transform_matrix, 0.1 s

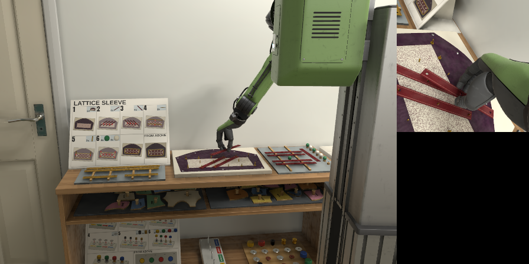R 220 -586 70, -4 4 -100, 71 -70 -6, 15, tips 14 31 125, 23 62 126, 6 61 125, -10 40 63. Base. Camera 264 851 548, 5 -96 -27, -100 -5 0
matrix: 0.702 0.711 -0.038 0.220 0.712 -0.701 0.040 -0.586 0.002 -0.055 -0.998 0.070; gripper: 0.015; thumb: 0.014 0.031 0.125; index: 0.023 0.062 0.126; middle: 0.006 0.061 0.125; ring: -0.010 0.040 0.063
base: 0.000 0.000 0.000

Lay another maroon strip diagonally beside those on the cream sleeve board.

matrix: 0.702 0.711 -0.038 0.222 0.712 -0.701 0.039 -0.585 0.001 -0.055 -0.999 0.071; gripper: 0.000; thumb: 0.015 0.035 0.123; index: 0.023 0.060 0.125; middle: 0.006 0.059 0.125; ring: -0.010 0.040 0.064
base: 0.000 0.000 0.088
